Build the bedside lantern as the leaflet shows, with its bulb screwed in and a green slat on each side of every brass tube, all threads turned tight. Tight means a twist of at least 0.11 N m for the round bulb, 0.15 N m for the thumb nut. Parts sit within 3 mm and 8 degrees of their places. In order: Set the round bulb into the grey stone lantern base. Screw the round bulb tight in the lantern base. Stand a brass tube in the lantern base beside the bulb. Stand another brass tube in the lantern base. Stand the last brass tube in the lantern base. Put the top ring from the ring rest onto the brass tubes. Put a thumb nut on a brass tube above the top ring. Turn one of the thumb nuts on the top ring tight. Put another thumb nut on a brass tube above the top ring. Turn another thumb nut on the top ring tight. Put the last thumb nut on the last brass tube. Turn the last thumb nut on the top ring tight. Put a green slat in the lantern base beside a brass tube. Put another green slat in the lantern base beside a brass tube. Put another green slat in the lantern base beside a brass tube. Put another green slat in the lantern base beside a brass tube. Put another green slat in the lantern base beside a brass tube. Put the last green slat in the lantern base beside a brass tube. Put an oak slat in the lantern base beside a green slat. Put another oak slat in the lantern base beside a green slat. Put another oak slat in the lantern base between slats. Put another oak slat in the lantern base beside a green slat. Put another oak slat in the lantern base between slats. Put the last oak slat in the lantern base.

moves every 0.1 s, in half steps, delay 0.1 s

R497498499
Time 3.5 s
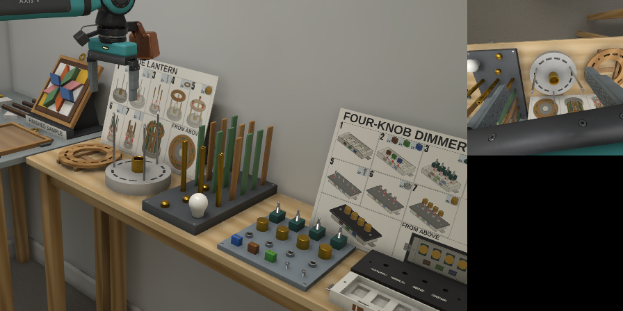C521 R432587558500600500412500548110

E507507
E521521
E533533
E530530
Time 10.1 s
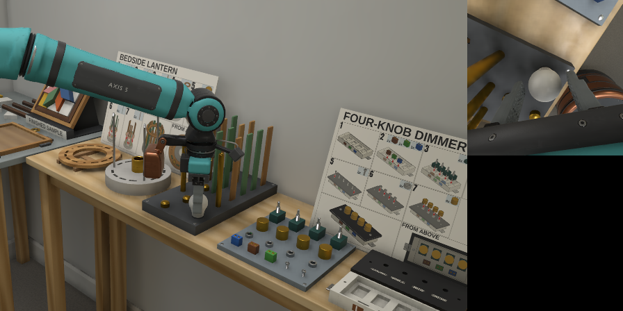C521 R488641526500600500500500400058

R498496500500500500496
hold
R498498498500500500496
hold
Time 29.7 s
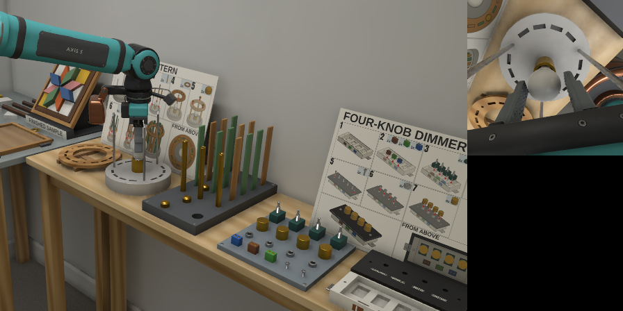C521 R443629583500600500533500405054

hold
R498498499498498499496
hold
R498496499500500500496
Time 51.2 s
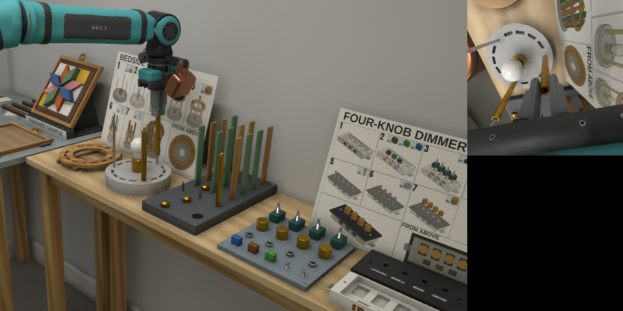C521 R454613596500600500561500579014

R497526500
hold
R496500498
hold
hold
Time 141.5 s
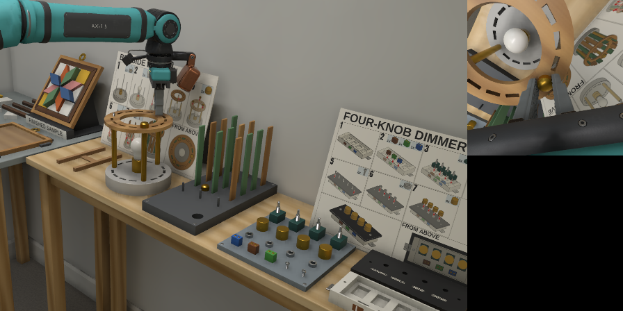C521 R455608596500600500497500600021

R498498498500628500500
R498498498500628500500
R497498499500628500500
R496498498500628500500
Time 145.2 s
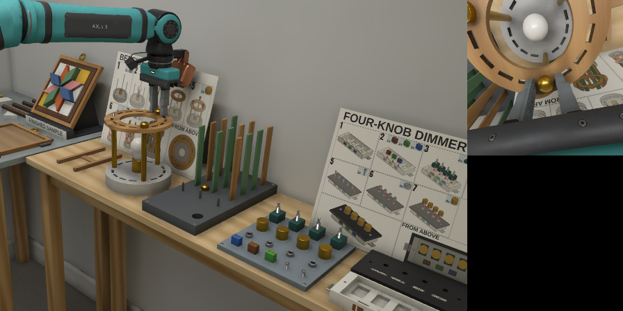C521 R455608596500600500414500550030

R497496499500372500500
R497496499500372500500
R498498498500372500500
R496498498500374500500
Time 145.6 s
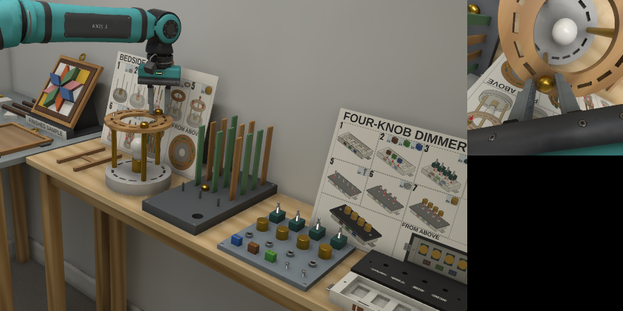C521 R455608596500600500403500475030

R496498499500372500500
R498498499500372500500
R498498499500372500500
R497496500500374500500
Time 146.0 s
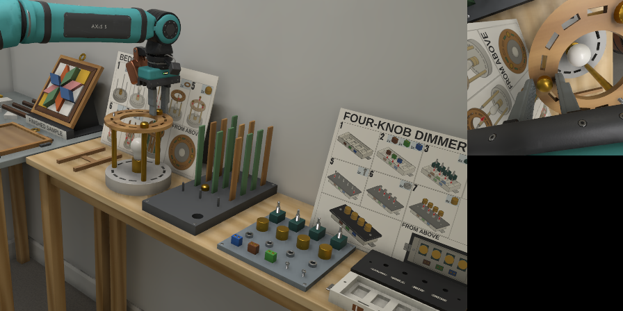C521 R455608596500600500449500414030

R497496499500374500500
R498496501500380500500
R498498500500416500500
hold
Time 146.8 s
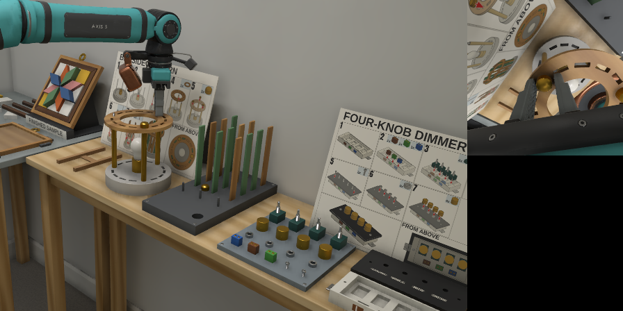C521 R455608596500600500523500403021

hold
R498496500500508500500
R498496500500544500500
R498498498500584500500
R498498498500614498500
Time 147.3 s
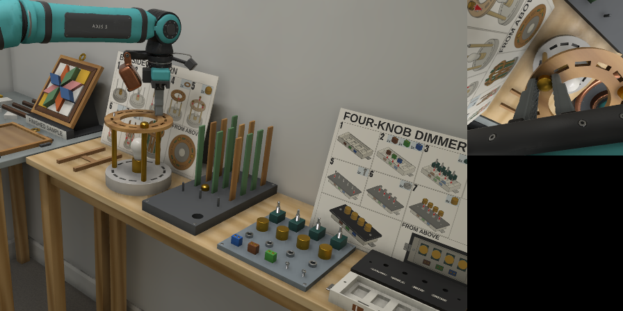C521 R455608596500600500508500400021

R498498498500624498500
R498498498500628500500
R497498499500628500500
R498498497500628500500
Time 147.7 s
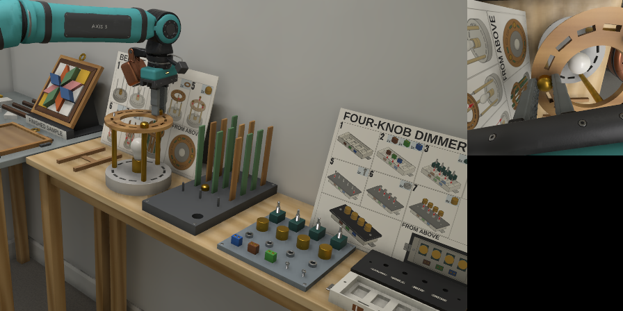C521 R455608596500600500438500422021

R497498497500628500500
R497498498500628500500
R497498497500628500500
R497498497500628500500
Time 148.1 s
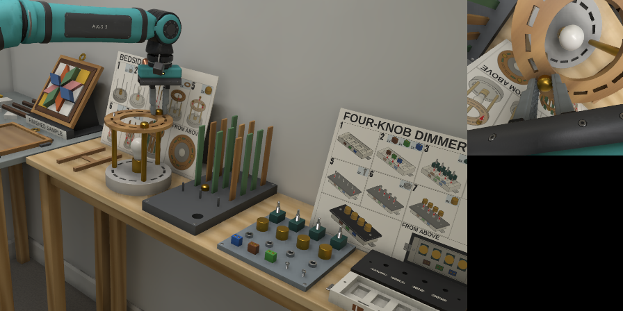C521 R455608596500600500401500488021

R498498498500626500500
R498498498500626500500
R497498497500628500500
R496498498500628500500
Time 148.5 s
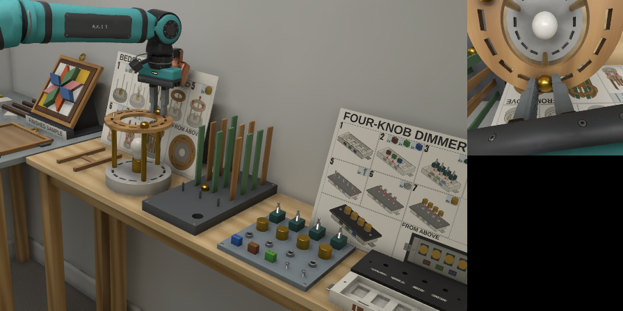C521 R455608596500600500421500561021

R497498497500628500500
R497498498500628500500
R496498498500628500500
R497498497500628500500
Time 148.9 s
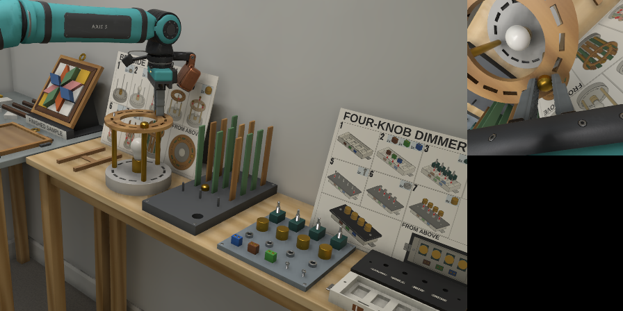C521 R455608596500600500488500599021

R496498498500626500500
R496496499500626500500
R497496499500628500500
R496496498500628500500
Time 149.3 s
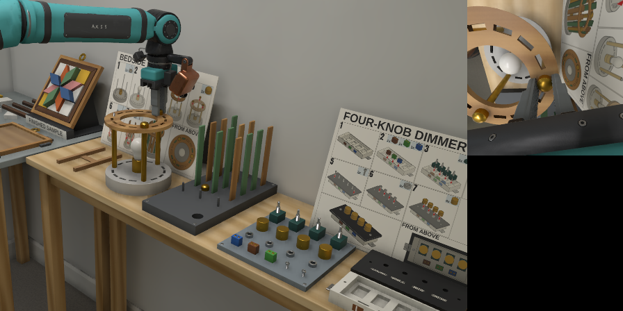C521 R455608596500600500561500579021

R496496498500628500500
R497496498499628502500
R496498498499628502500
R496498499500630502500
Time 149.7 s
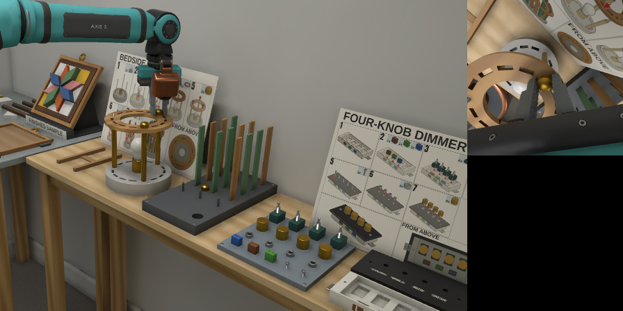C521 R455608596500600500599500514022

R498498500500622500500
R498498500500586500500
hold
hold
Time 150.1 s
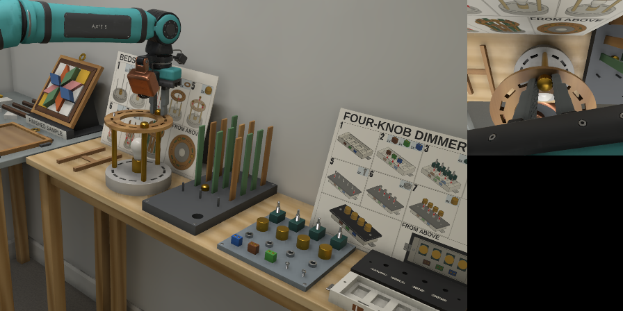C521 R455608596500600500587500452021

R497498499500504500500
hold
hold
R497498499500500500510
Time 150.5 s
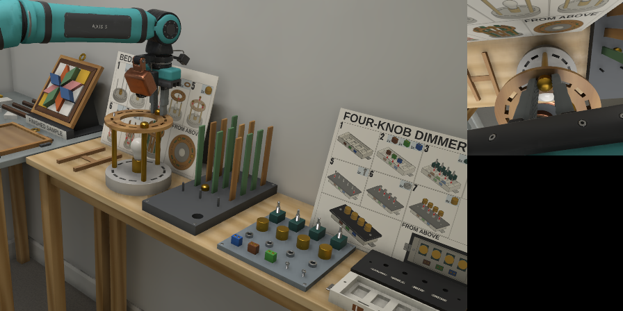C521 R455608596500600500586500449021

R497498499500500500509
hold
hold
R496496498500494500500
R497496499500462500500
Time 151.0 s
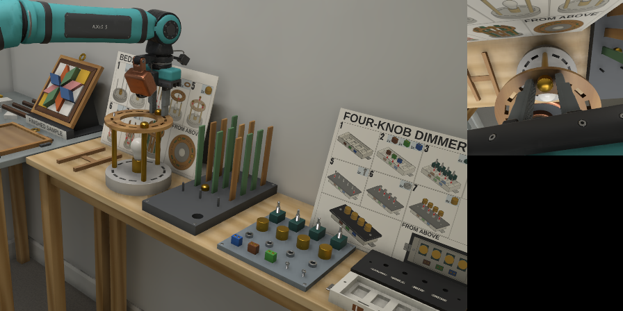C521 R455608596500600500586500449030

R497496499502424499500
R497496499502398499500
R497496499500388500500
R498498498500386500500
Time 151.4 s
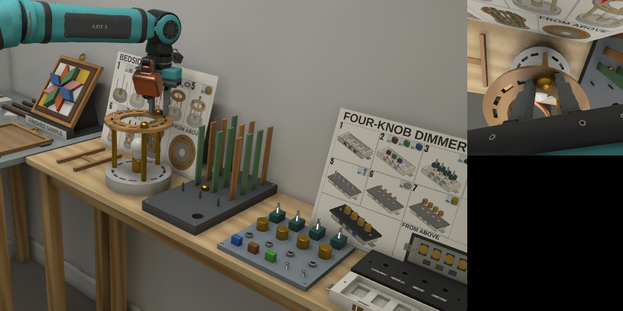C521 R455608596500600500600500492030

R498498500500384500500
R498498500500384498500
R496496499501386498500
R497496498501386498500
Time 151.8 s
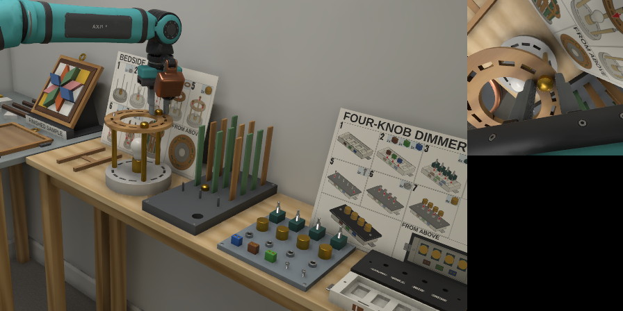C521 R455608596500600500581500559030

R497496497500386500500
R499498498500384500500
R497494499500392500500
R497472499500424500500
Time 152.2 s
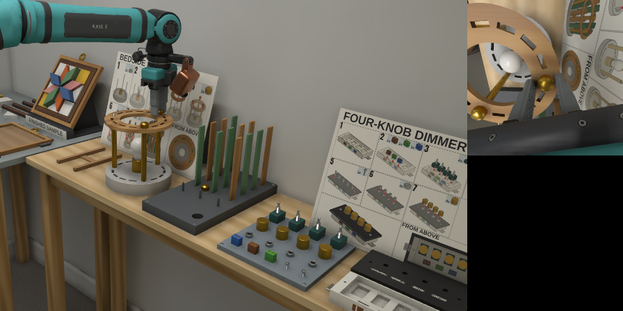C521 R455608596500600500524500597030

R501450496500458500500
R521446479502472498500
R544456458502468500503
R565472443500462500500
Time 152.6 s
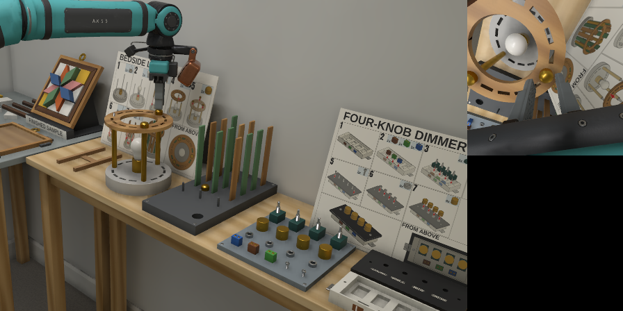C521 R457601594500600500493500600030

R572482439500458500500
R573492437500456500500
R574494435500456498500
R574498435499456498500
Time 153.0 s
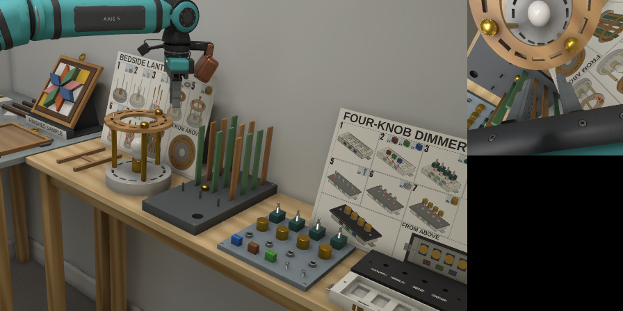C521 R470598583499600500468499595033

R574498436499456497500
R571502436500456500500
R572506435500456500500
R571512436500456500500
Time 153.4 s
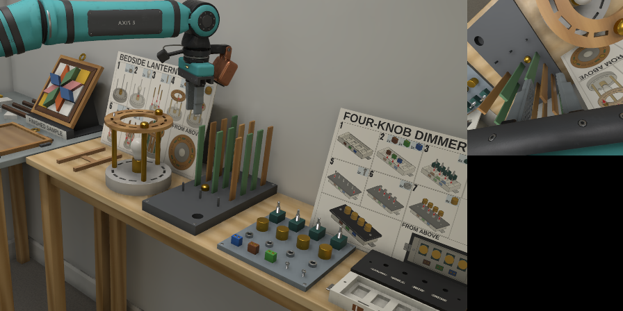C521 R483599572500600500443499582033

R568518438498456499500
R554536452498464499500
R538552467499474499500
R516552482500486500500
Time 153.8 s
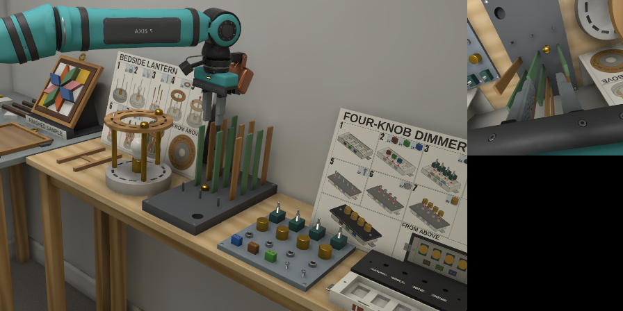C521 R495604562500600500425500566033

R504544492
R499524498
R497510500
hold
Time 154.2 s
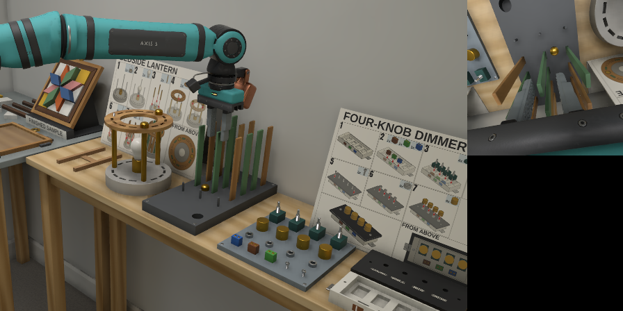C521 R497611561499600500422499563033

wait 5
R497496500
hold
hold
R497496500499498498467
hold
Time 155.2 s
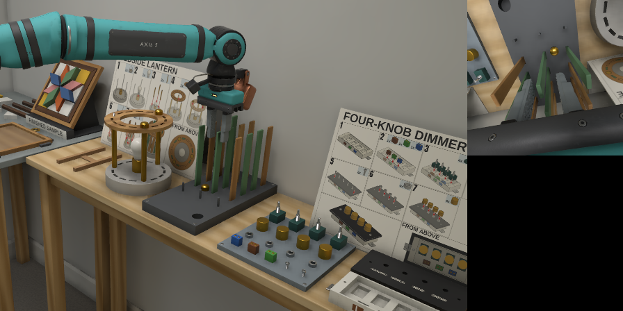C521 R497611561499600500422500563019

hold
hold
R496484498502502499500
R496460498
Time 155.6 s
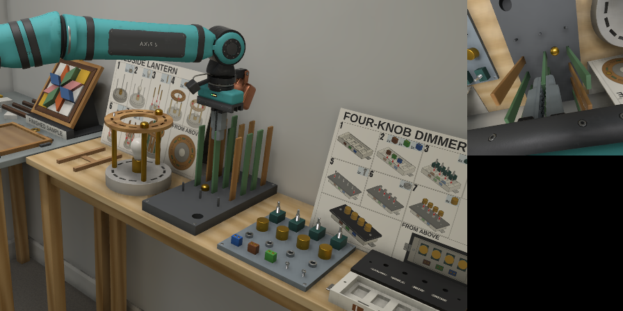C521 R497611561500600500422500562005

R496448498500512500500
R497456500500526500500
R497472500500538500500
R497482500500544500500
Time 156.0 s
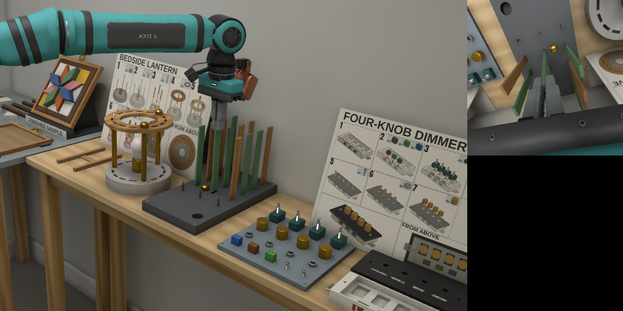C521 R496604561500600500431500572005

R499482499500544500500
R498484499500546500500
R498484499500546500500
R496484500500546500500
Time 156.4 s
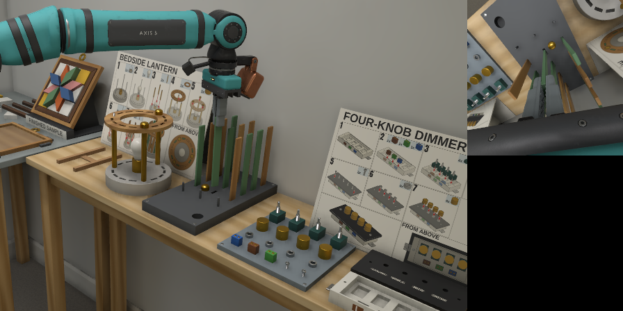C521 R497601561500600500453500588005

R496484500500546500500
R496484500500546500500
R495486502500546500500
R493488504500546500500
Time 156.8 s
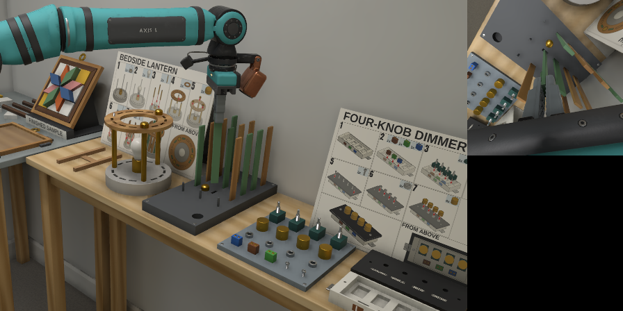C521 R496599561500600500480500598005

R491490506500544500500
R489490507500544500500
R488492505500546500500
R486494506500546500500
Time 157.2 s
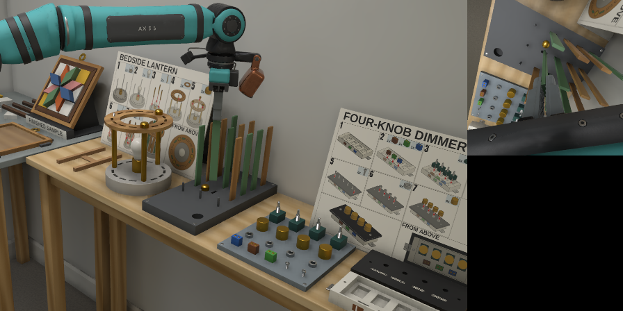C521 R495598562499600500508500600005

R487494507500546500500
R487494508500546500500
R488494509500546500500
R488496508500546500500
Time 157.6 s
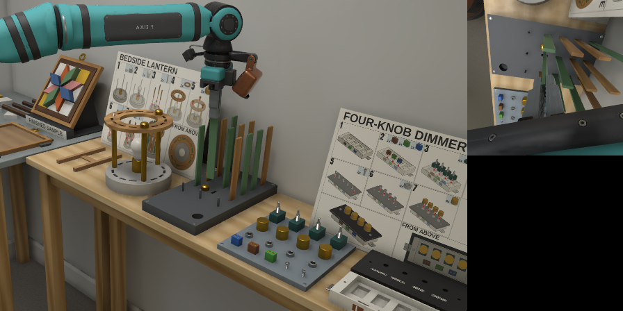C521 R493598564499600500536500593005

R488496507500546500500
R487498506500546500500
R494502510500536500500
R506510520500522500500
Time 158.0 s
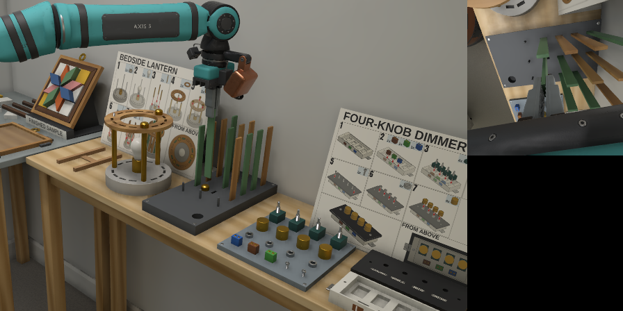C521 R492598565499600500560500580005

R513518520
R510524515
R502526506
R497528500
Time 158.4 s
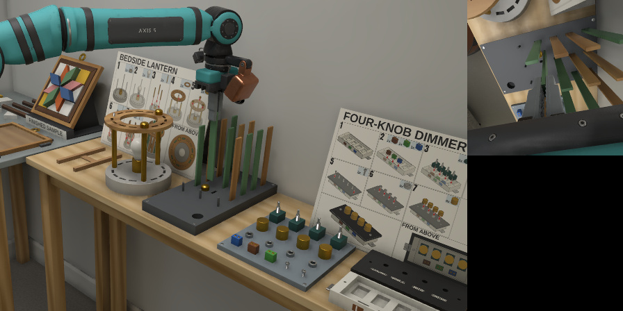C521 R494602568499600500563500578005

R496524498
hold
R497502500
hold
